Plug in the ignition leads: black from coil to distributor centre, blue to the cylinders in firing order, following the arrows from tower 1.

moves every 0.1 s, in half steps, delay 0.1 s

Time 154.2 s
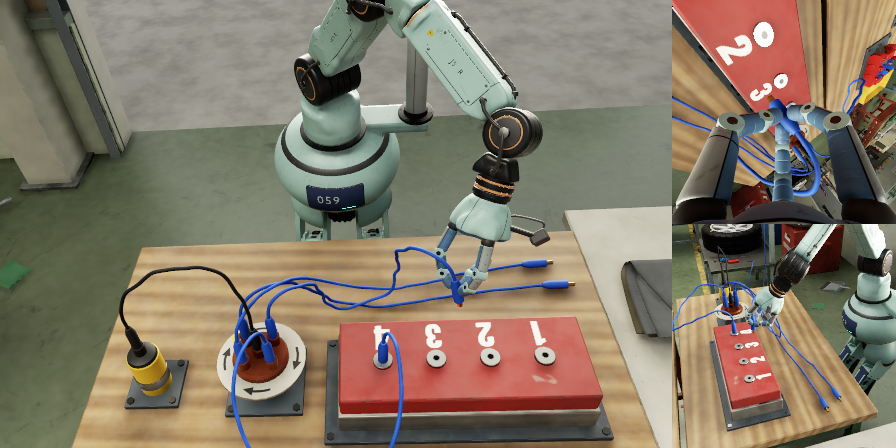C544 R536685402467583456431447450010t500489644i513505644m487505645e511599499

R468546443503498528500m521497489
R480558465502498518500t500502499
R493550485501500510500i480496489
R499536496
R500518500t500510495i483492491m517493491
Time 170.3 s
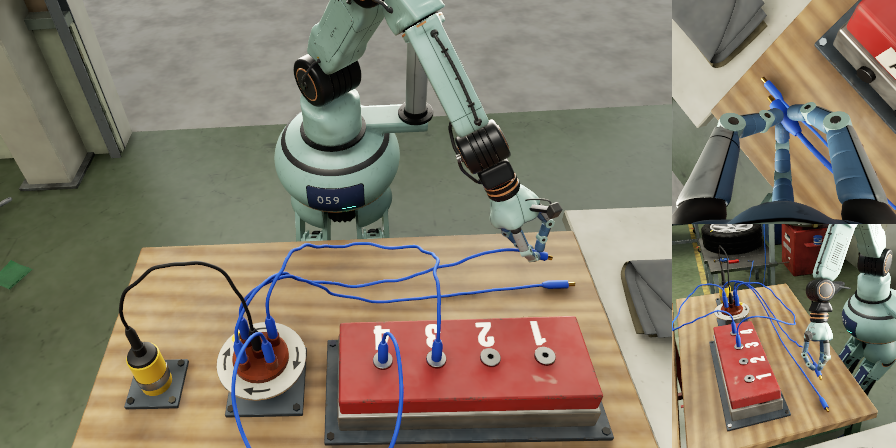C544 R580710444543588481412536470009t500491644i513505645m487505645e511595504

R480466454482496529500
R477464449481494532500t500505498m521494488
R476464447482494534500
R478464446484494535500t500504498
R477466444487494536500i480494488
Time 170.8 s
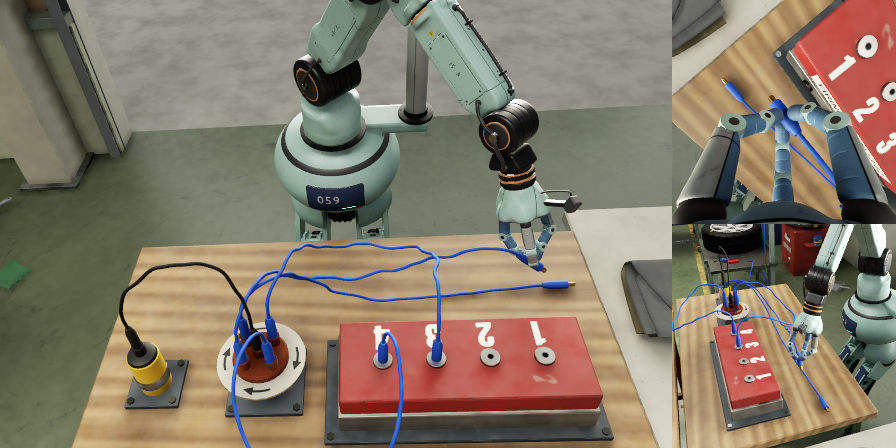C544 R575700431520593468408506461009t500491644i513506645m487505645e512595506

R475468443487494536500i479494488
R473472444489494535500m522495487
R473472444491494537500
R473476444494492538500i479495488m521496488
R472480442496492537500
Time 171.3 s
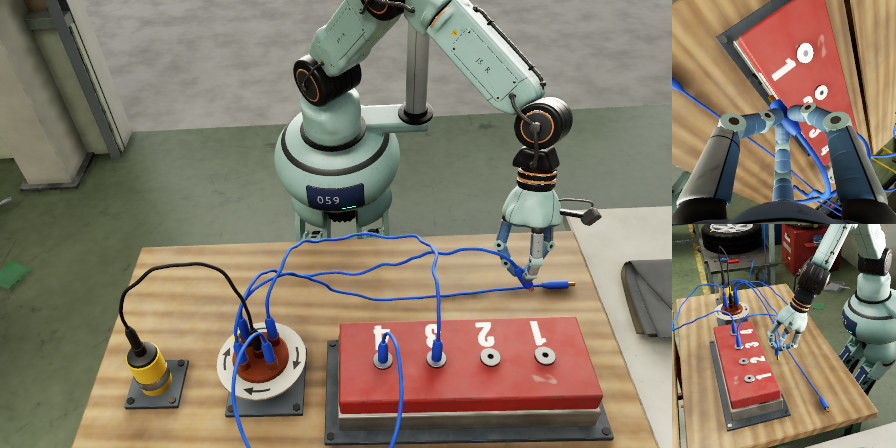C544 R567692415491591459415472456009t500491644i513506645m487505645e518600501

R472486440497494537500
R469490439497494537500t500503499i480495489
R466500437499494536500
R465508438501494535500m522496488
R470526447502496531500i479495488
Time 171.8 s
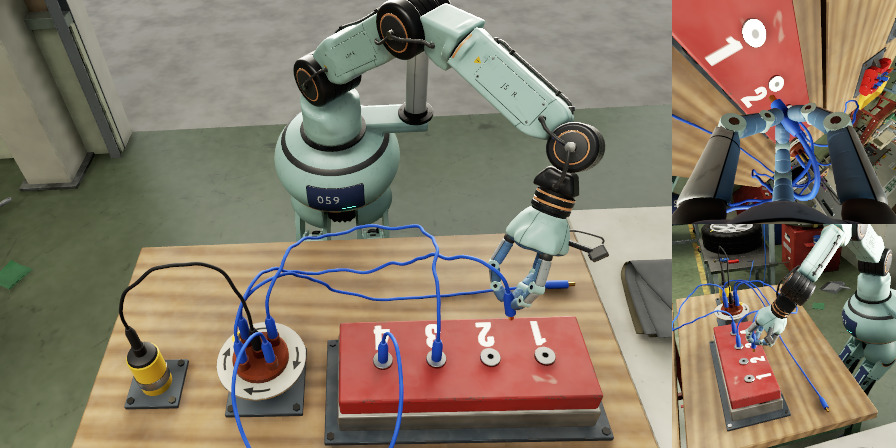C544 R558689400466584457430447452009t500491644i513506645m487505645e525614491

R478540461502496525500t500502499
R487542479503496516500
R496534493500498506500
R497520499i480495488m522497487
hold
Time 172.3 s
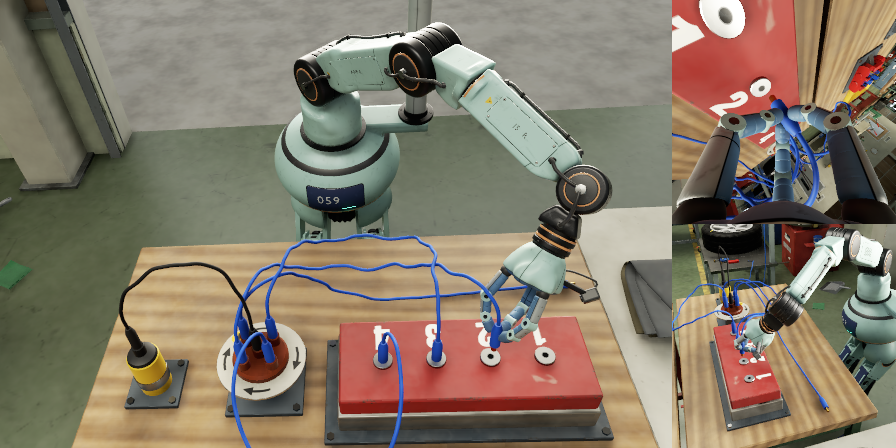C544 R553699391452577457443436449009t500490644i513506645m487505645e530628484

hold
R509510501506500500500t500501499i479495488
R516520503511500503500m523497487
R509520501
R497514499
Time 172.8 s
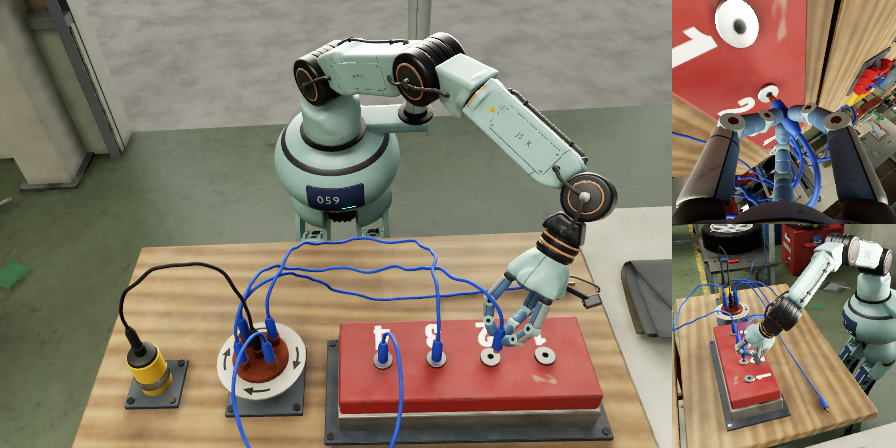C544 R554701391452578460443438446010t500490644i513506645m487506645e532632483

R487512500
R485514499
R491510499
R498506501502500499500
R503506501
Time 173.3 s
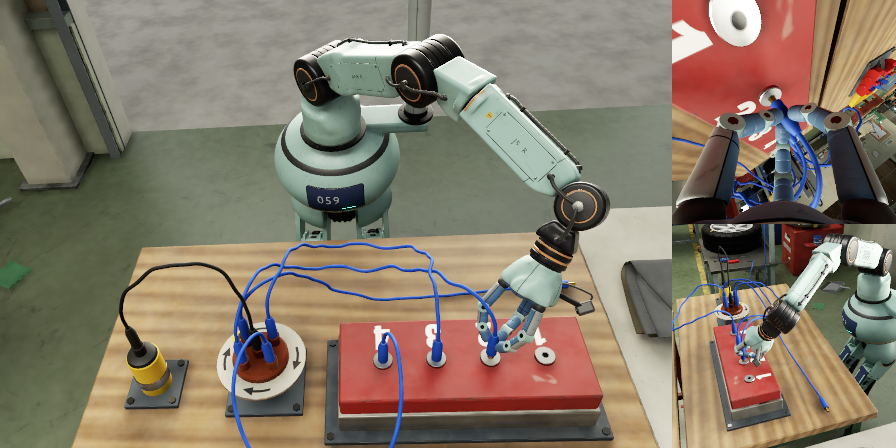C544 R552705391452578461443438446010t500490644i513506645m487506645e531632482

R502508499t500501500
R504508501i478496488
R504508501
R503508501
R500508500
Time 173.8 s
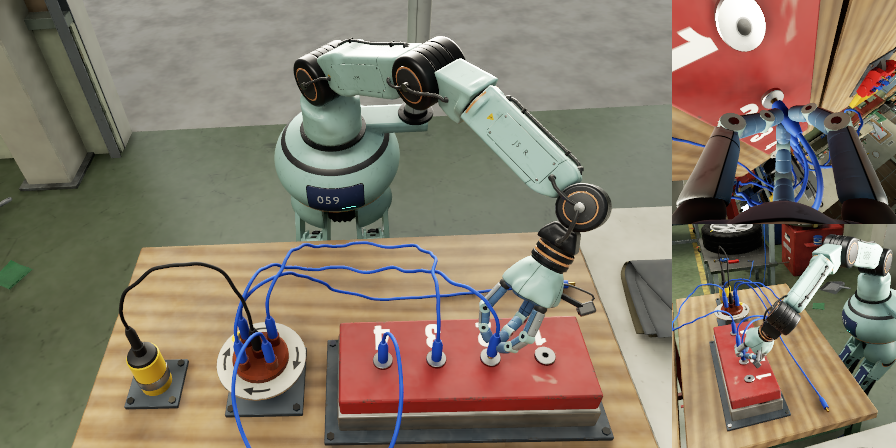C544 R553706391452578461443438446010t500491644i513507645m487506645e531633482

R499508498
hold
hold
hold
Ri484494491m518496491
Ri494499497m506499497
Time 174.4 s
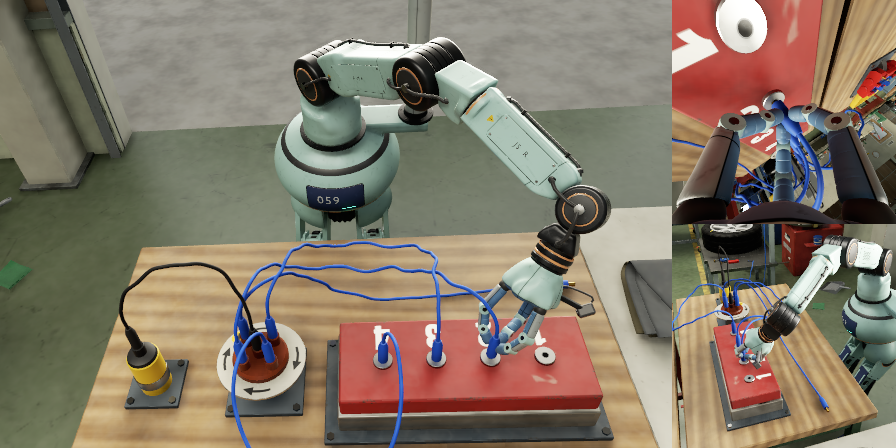C544 R553706391452578461443438446010t500491644i513507645m487507645e531634482

Rt500499500i501501500m499501500
Rt500497500i502502500m497502500
Rt500494500i504502500m496502500
Rt500489502i507505501m493504501
Rt500490502i506504501m494504501
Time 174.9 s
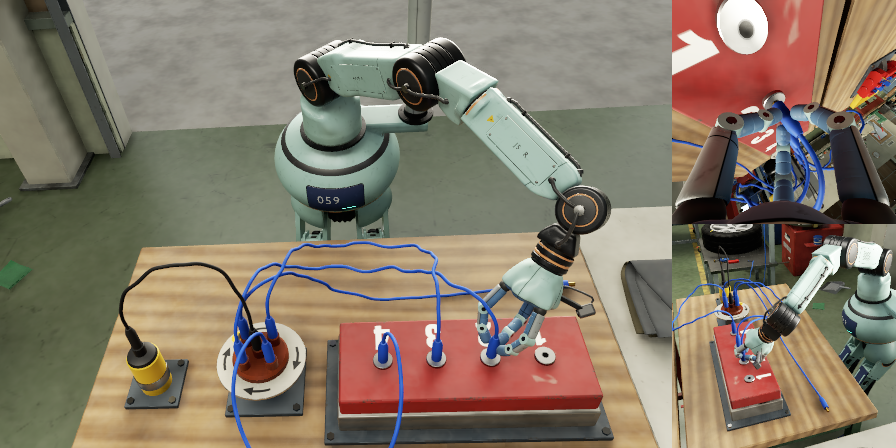C544 R553707391452579461443438445016t500488644i516509645m484508646e531634482

Rt500492502i503502501
R500498500m499502500
R498492501504500492500m501500500
R496484501508500487500t500499500m501500500
R491476499515500480500
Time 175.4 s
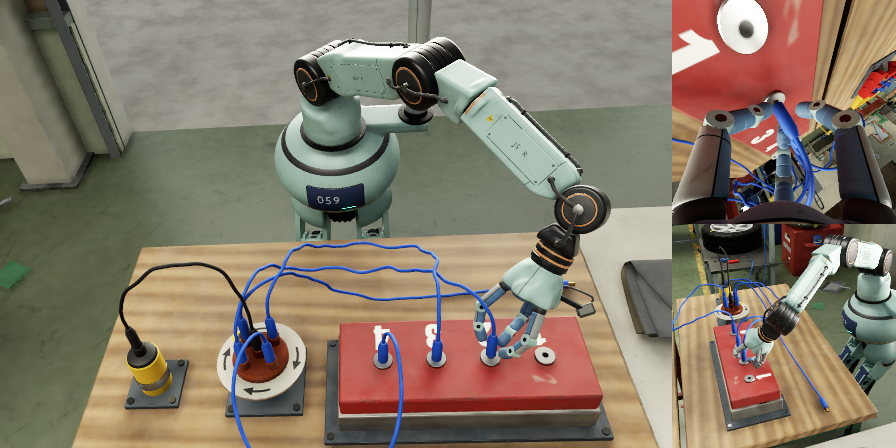C544 R553706391454580462442440445032t500477646i521512646m478512646e531633482

R489474493517502475500
R491480492515502476500
R494490494514500478500
R499496496508500487500
hold
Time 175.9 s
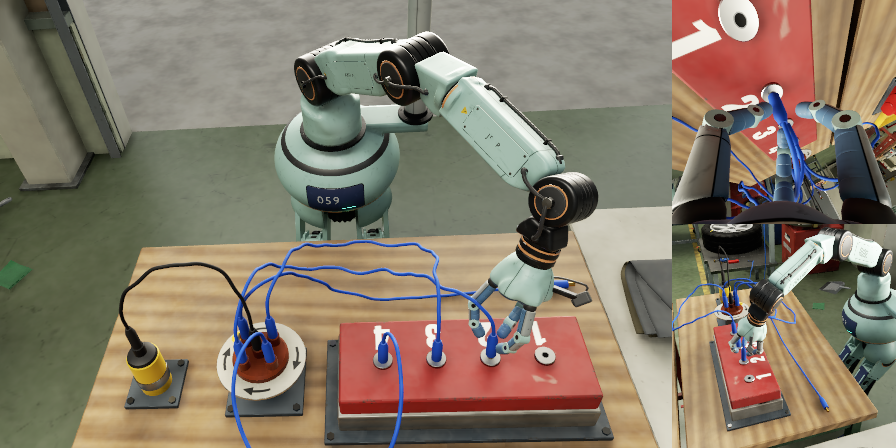C544 R551701390471592474432461438032t500476646i521512646m479512646e524629479

R500500500
Rt500504500i496498500m504498500
hold
Rt500504500i496498500m504498500
Rt500504500i496498500m504498500
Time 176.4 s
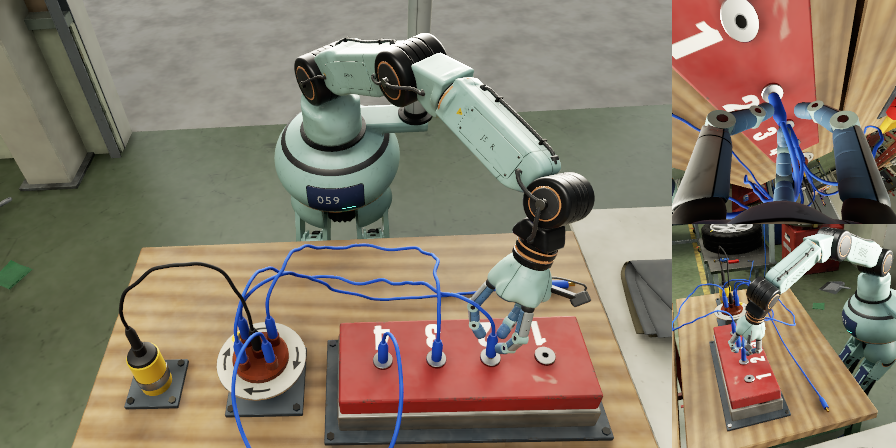C544 R551701390472593475431463438026t500479646i518511646m482511647e523629479

Rt500504500i496498500m504498500
Rt500504500i496498500m504498500
Rt500504500i496497500m504497500
Rt500504500i496497500m504497500
Rt500499500i496497500m500500499
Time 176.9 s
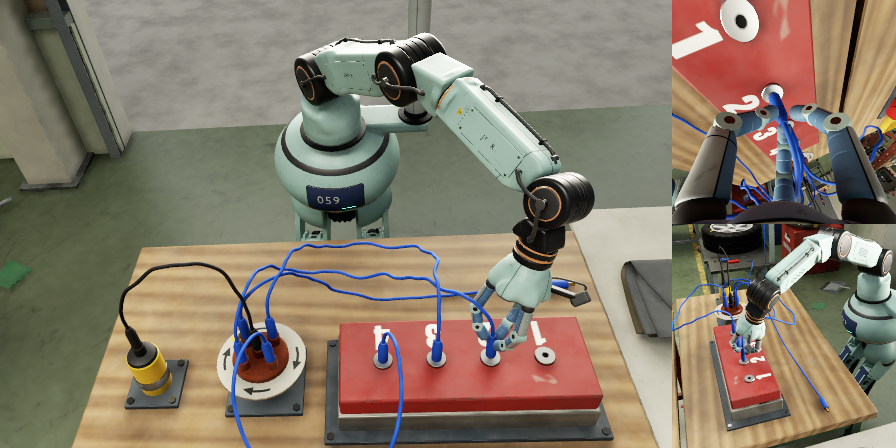C544 R551701390472593475431463438015t500485646i513508646m486508647e523629479

Ri496498500m500500499
Ri496498500
Ri496497500
Rt500510496i489493493m512493494
Rt500518491i479488484m522487486
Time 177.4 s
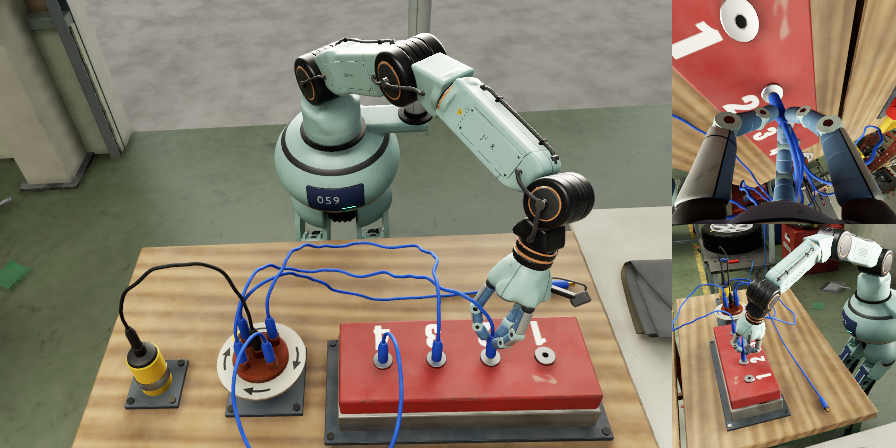C544 R551701390472593475431463438012t500484646i508505647m486508647e523629479

hold
Rt500518490i479489483m524486484
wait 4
R498500501
hold
hold
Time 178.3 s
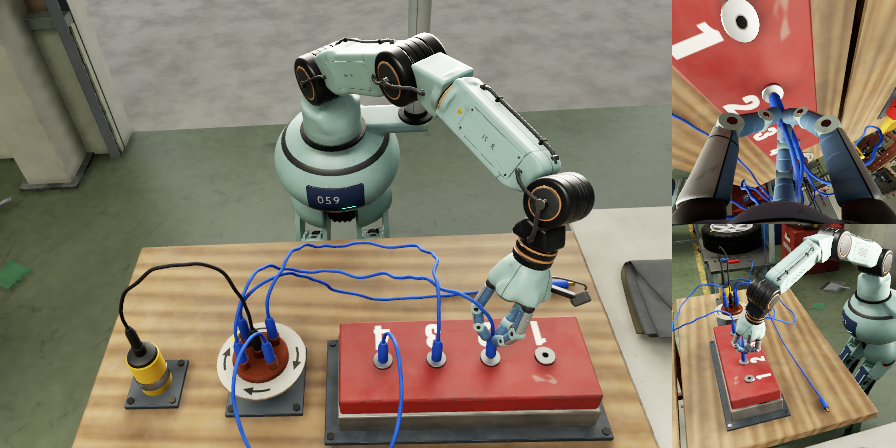C544 R551701390472593475431463438006t500488645i506502645m488507646e523629479

R501502497
R503502495
R503506495t500517490i478488483m525485482
R503510495t500516491i479489484m524486483
R501516497t500518489i477488481m526484480
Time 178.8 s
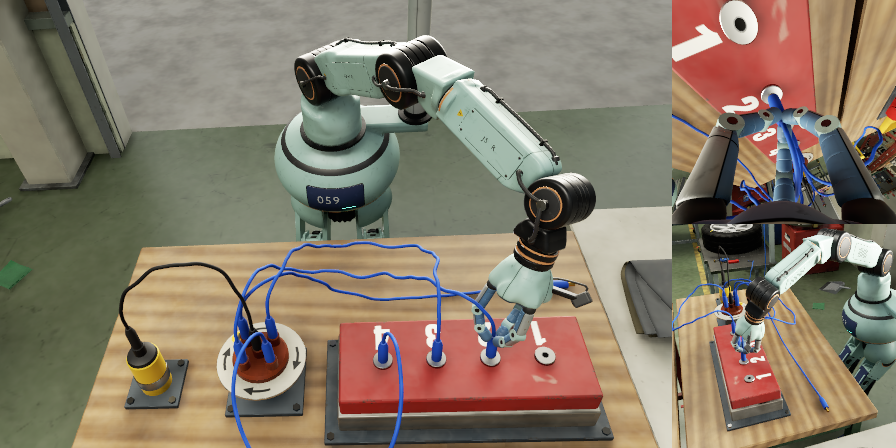C544 R551701389472593475431463438005t500488645i506502645m488508646e524631478

R501522497t500520487i474486477m529482477
R501526497t500522486i472485474m531481474
R499528498
R497526497i472485475
R495526497
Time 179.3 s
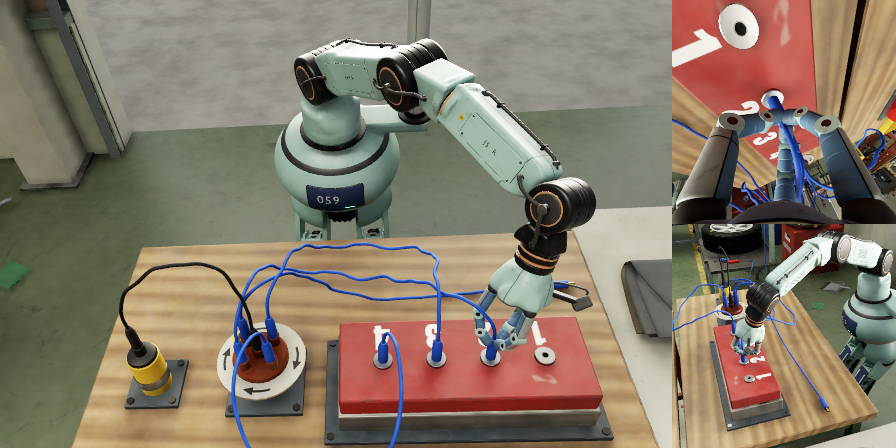C544 R552703389472593475431462438004t500490643i505502644m489509646e524632478

hold
R497526499
R499526498
R501526497
R499516498
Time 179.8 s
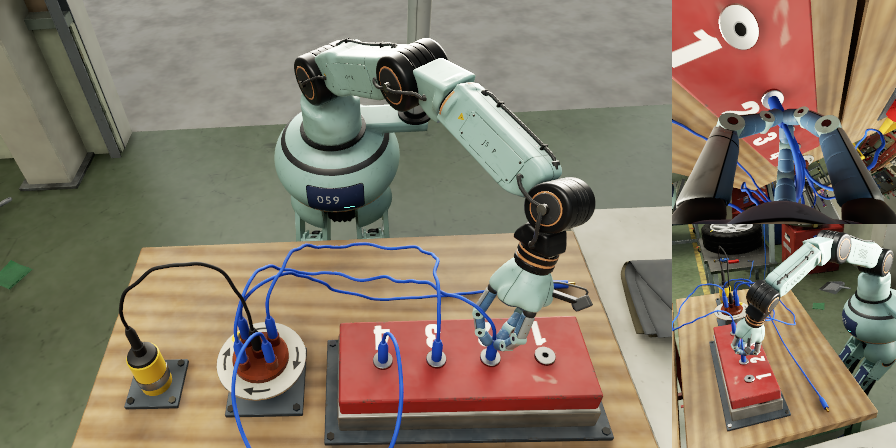C544 R552703389472593474431462439004t500491643i505502644m489510646e524632478

R497508499
R497502499
R497498499
R497496499
Rt500519488i474487478m528481477
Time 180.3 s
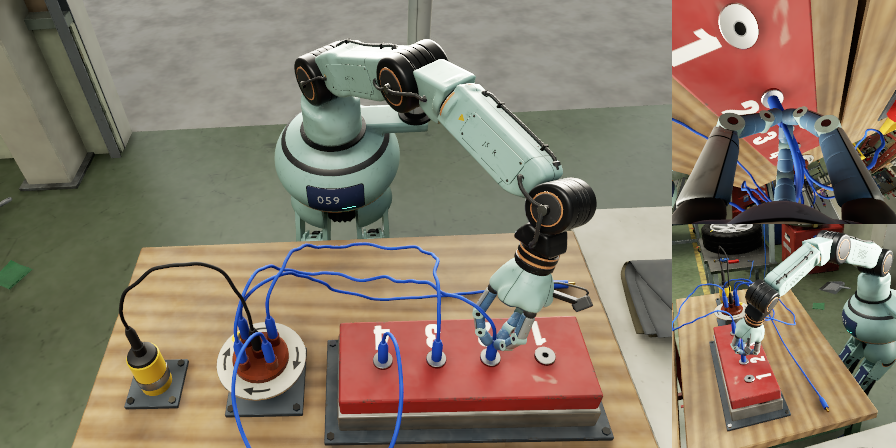C544 R552703389472593475431463438004t500490644i505501644m489509646e524632478

R500498500t500520488i473487477m529481476
Rt500521486i472486475m531480474
Rt500521487i473486476m530480475
Rt500515491i480490484m524484482
Rt500503498i496500496m509492494
Rt500495502i508507502m498499500
Rt500493503i510508503m497500501
Rt500494503i510508504m497500500
R500500500t500491502i509506502m494502500
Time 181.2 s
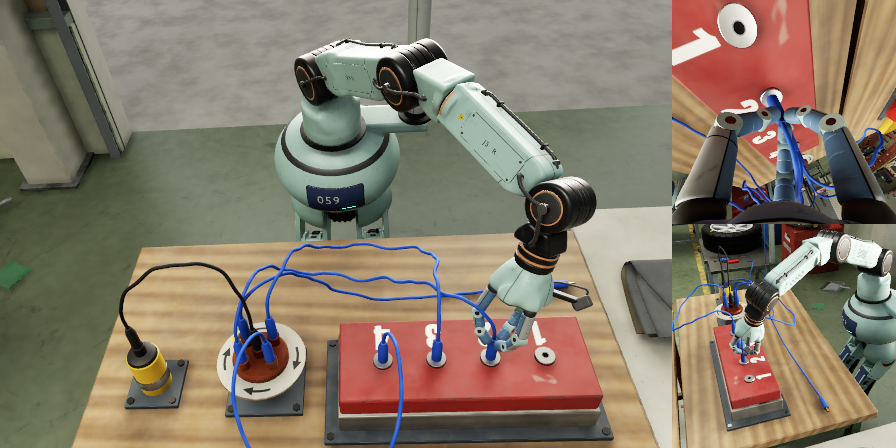C544 R552702389472593475431463438012t500485646i510506645m486509647e524632478

R503488503t500494500i505503500m494502499
R507474508t500497500m496502500
R511460520t500500499m499501500
R513456532499502496500
R512468555497506486500
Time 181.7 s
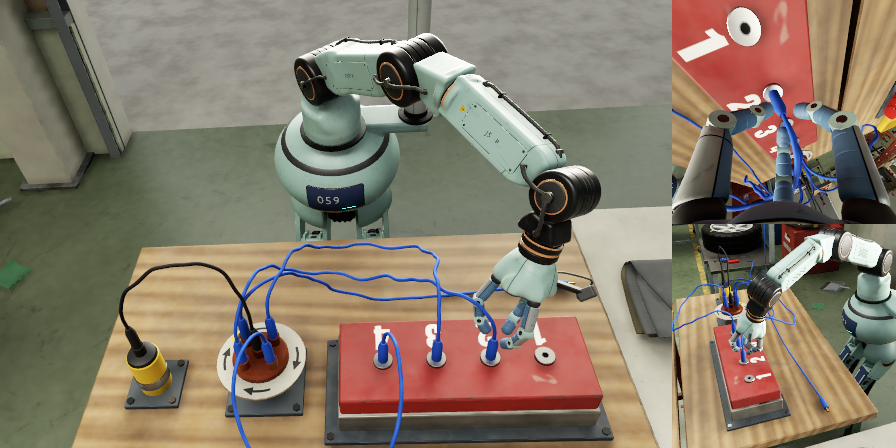C544 R553697391472593475431463438028t500478647i518511646m481511646e524629480

R512488574495512478500t500497500i503501500m498501500
R514500580495516472500
R518508574496516468500t500498500i502501500
R521514569497516467500
R524516566500516468500
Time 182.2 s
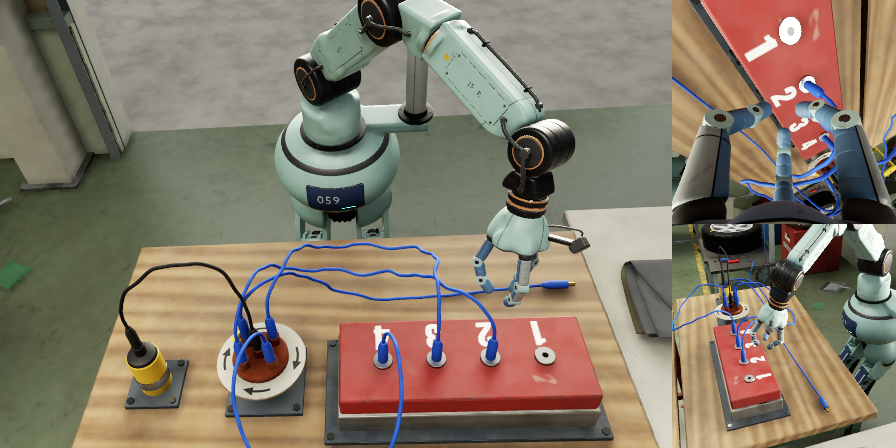C544 R558694409489596472418476448032t500476647i521512646m479512646e516606494

R527518563502514468500
R528520558504514467500
R530522553506514466500
R534524550506512468500
R537528547508512468500
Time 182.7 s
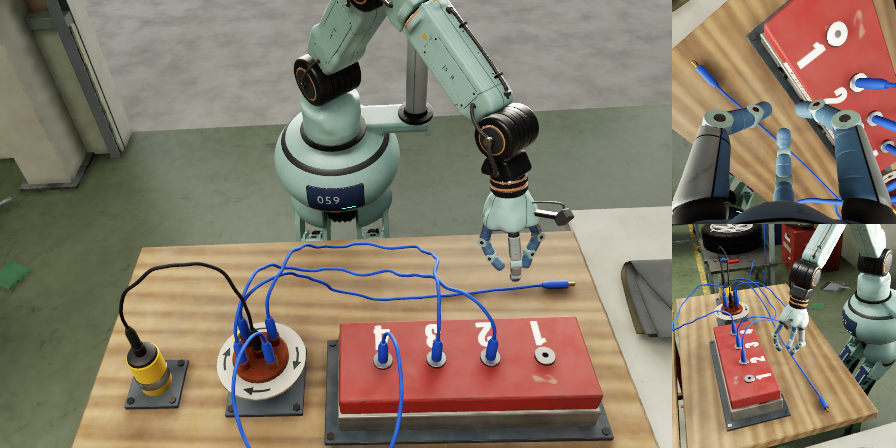C544 R566699426515595474408503461032t500476646i521512646m479512646e510596503

R538530544512512466500
R537532540514510466500
R537534536515510468500
R538538532517510469500
R539538527518510471500
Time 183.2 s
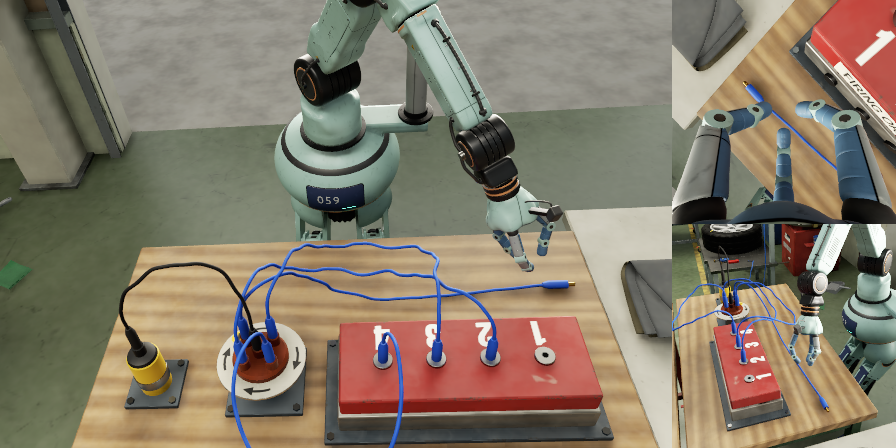C544 R576707438540589480410534473032t500476646i521512646m479512646e510595504

R539540523520510472500
R538544519522508472500
R537548515522508472500
R532548508521508474500
R527550506520506478500
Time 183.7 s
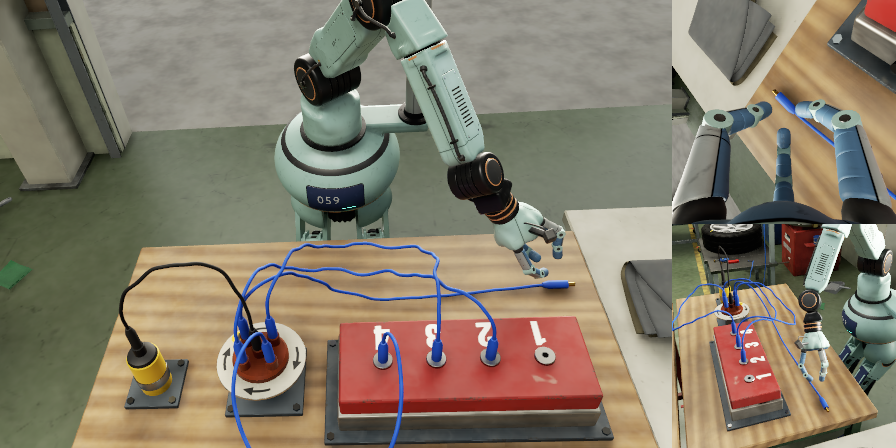C544 R587719444560580492420559490032t500476646i521512646m479512646e514603495

R522550503518506485500
R517540501510504492500
R511530501
R504514501499500498500
R500506500
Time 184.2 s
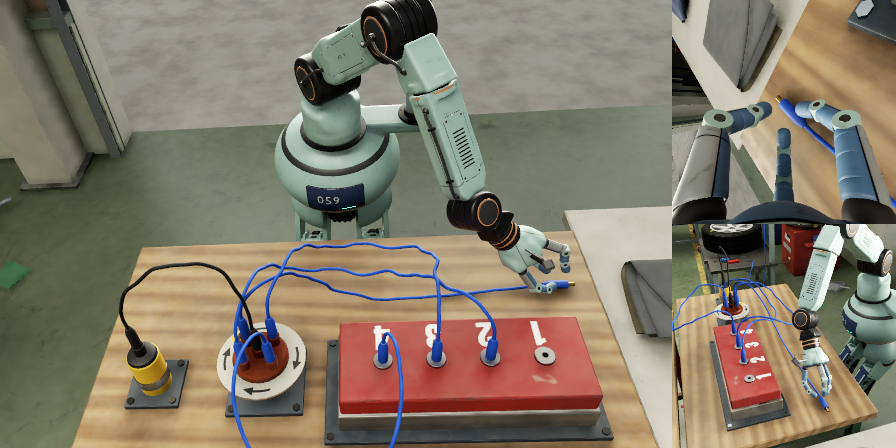C544 R593731445568573499427568501032t500476646i521512646m479512646e518614487

hold
R500500500
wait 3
R502498499
hold
hold
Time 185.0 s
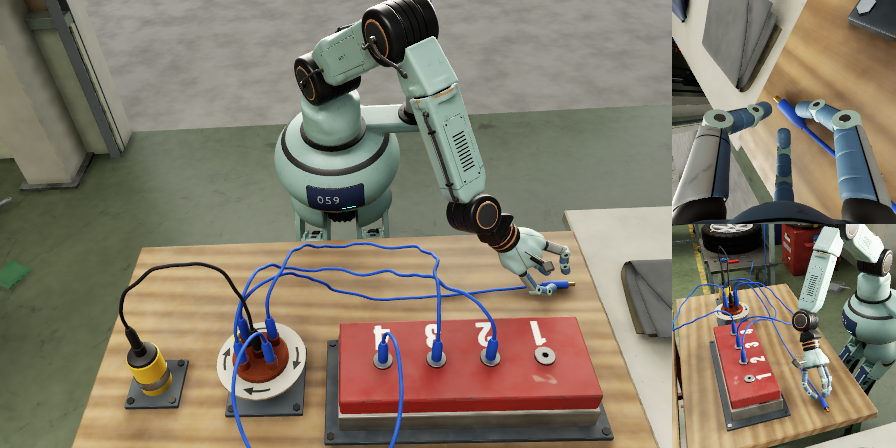C544 R593731445569573498427569501032t500476646i521512646m479512646e519614487

hold
R504514507502502499500t500502499i497499499m503499499
R510526511t500507498i491495497m509495497
R509528508500502500500t500502499i497498499m503498499
R503524503t500506498i493496497m507496497
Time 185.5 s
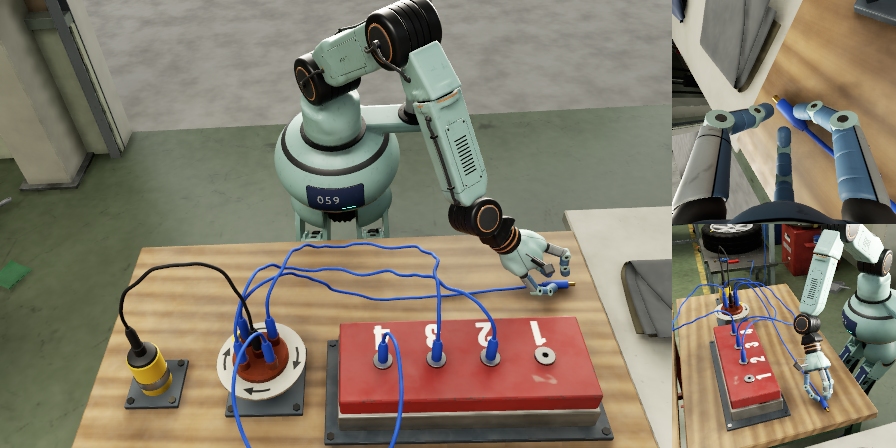C544 R594735447569573498427569502023t500480645i516509645m484509645e520616486

R500520500t500501502i499500502m501500502
R500518500t500501502i503502502
R500514500t500501502i504503502m496503502
R500512500t500504500
Rt500505500
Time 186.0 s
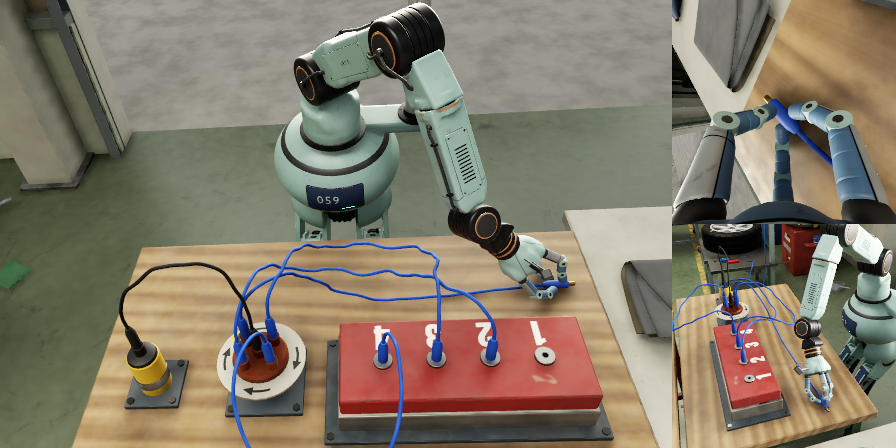C544 R594738447569572498428569502017t500482647i515505644m485505645e521619485

Rt500503499i499503501m502503501
R503510501t500505497i495501499m506500499
hold
Rt500506497m506501499
Rt500507497i494501499
R502506499i493500498m507500498
R502500499t500508497i492500498m509500497
R502490499t500509496i491499497m510499496
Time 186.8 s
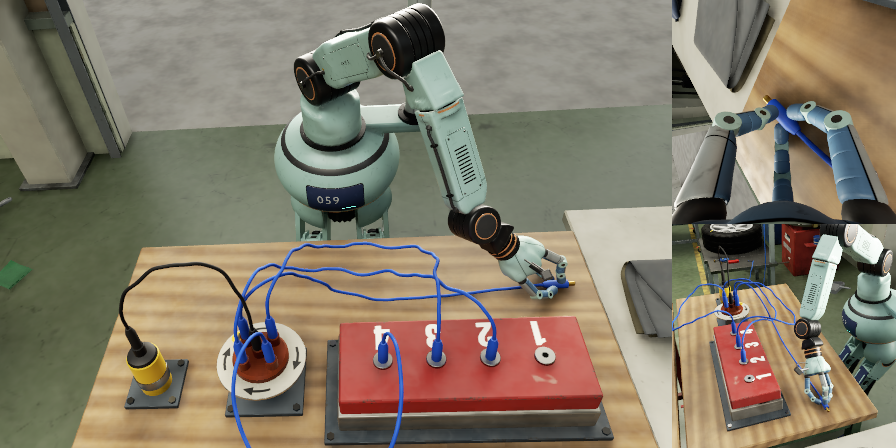C544 R594738447569572498428569502014t500484646i514505644m486504645e521619485

R500474500i490497495m511497495
R499458496499500503500i487495494m512495494
R496452489490496508500t500503499i486494493m514494493
R494450481479492513500t500504499i485494492m515494492
R492452477474488517500t500505498i484494491m516494491
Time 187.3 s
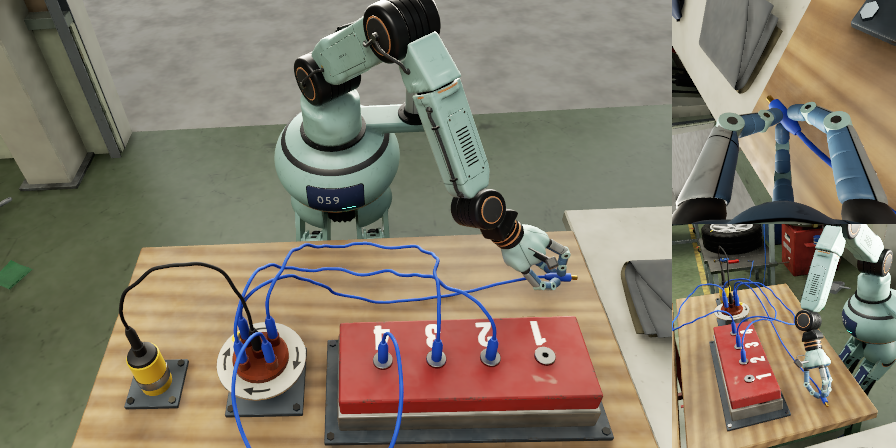C544 R594729445566575495425566497010t500489644i514505645m487505645e519613488

R492456475473488520500t500506497i483494490m517494490
R491460473473488522500i482494490m519494490
R491462473476488523500i481494489m519494489
R491462472476486523500
R490464470477486525500
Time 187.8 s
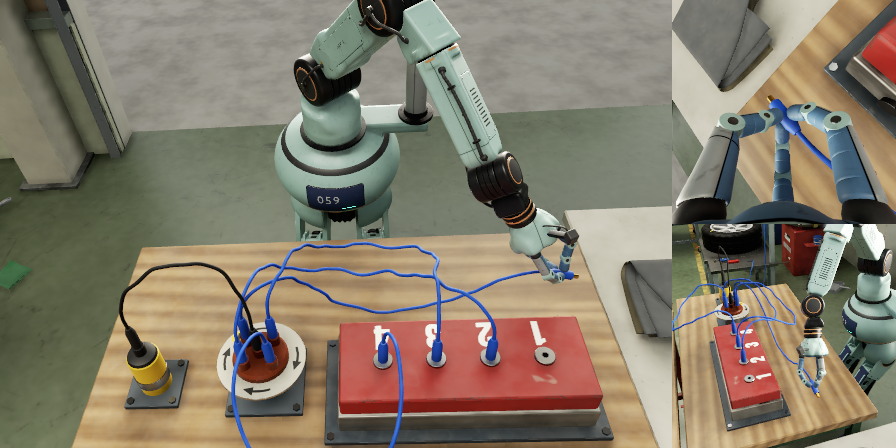C544 R591719438554583484417550476009t500490644i513505645m487505645e517605495

R488466470477486527500
R487466468477486525500i481495489m520495489
R489466466477486527500
R488466464478486528500t500505498i480495489
R486468465480486528500
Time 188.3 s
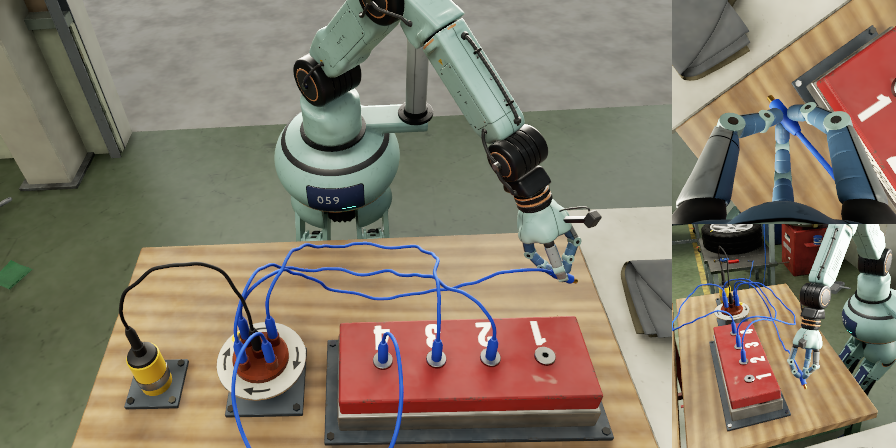C544 R588708428536588470413520454009t500490644i513505644m487505645e518602500

R486468465480486528500t500504498
R487468462480486530500m520496489
R487470462483486531500
R487472460485486530500m521496488
R487472460485486530500
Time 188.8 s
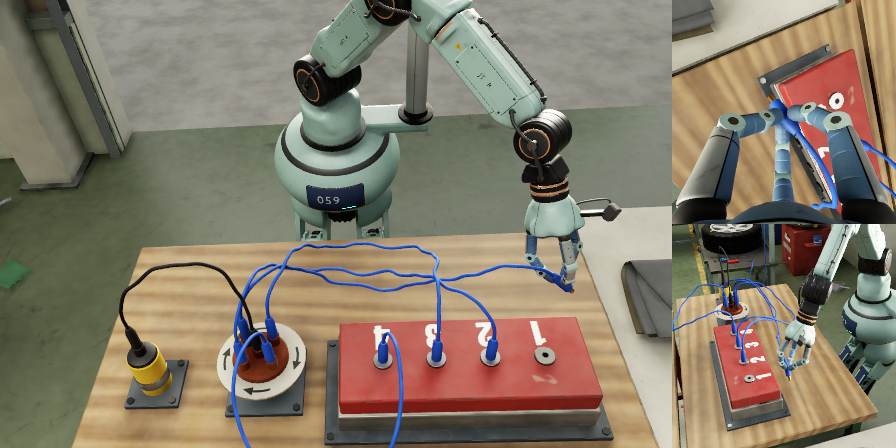C544 R584699418517590459420488442009t500490644i513506645m487505645e520602500

R487474460487486532500i480496489m521497489
R487476460487486532500t500503499m520497489
R486478458489486531500
R484482457490486533500
R483486455492486534500
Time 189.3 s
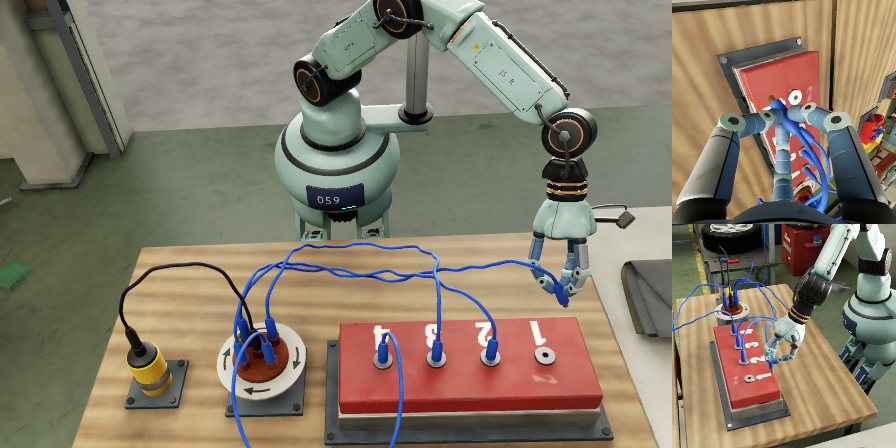C544 R580693406497586450436460434010t500490644i513506645m487506645e524607498

R485490454492486534500t500502499m521497488
R483498455494486534500
R484506457494488532500
R486520465495490529500
R491532473497492522500
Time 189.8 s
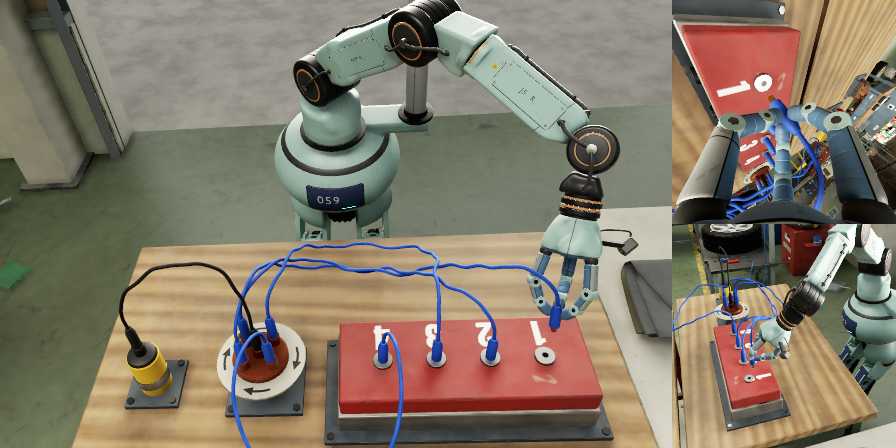C544 R575692394478579443461440431010t500490644i513506645m487506645e530618492

R496536487498494513500
R499530496
R500518500
Rt500501499i479496488m522497488
hold
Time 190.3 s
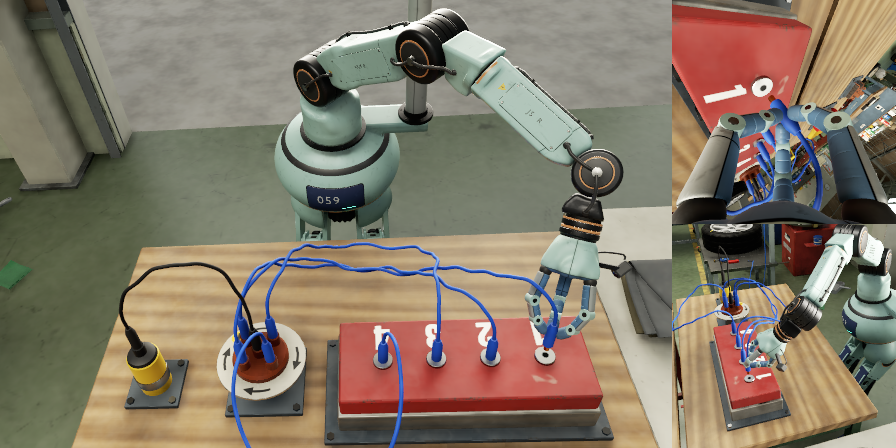C544 R574699391474577442468436430010t500490644i513506645m487506645e533624489

hold
R510508505503500501500i479497488
R518514509505500503500
R512516504
R499514498502500499500
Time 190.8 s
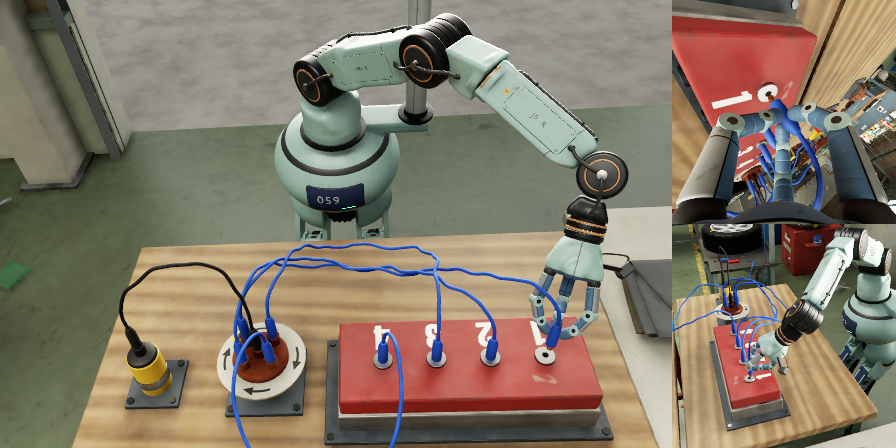C544 R576701392473578443469437429010t500490644i513506644m487506645e535626489

R490514495
R487512494
R492510496
R499506498
R503506501
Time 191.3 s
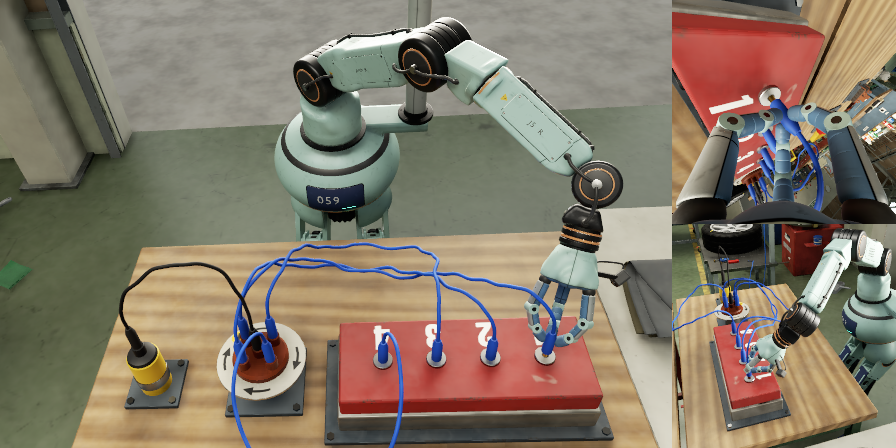C544 R574704391473578444469438428010t500490644i513506644m487506645e534628487

R503508501
R503508501i479496488
R503506503
R503506501
R499508498t500501500
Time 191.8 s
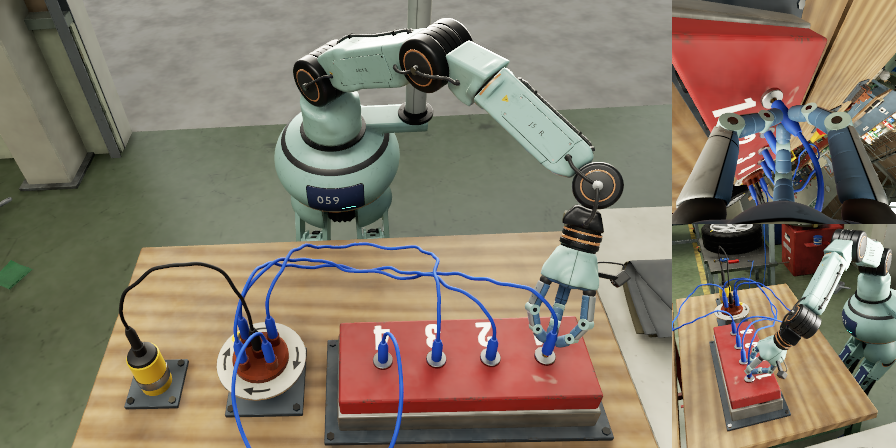C544 R575705392473578443469437429010t500490644i513507644m487506645e535628487

hold
hold
hold
hold
Ri489497495m511497495
R502502499t500500499i499500500m501500500
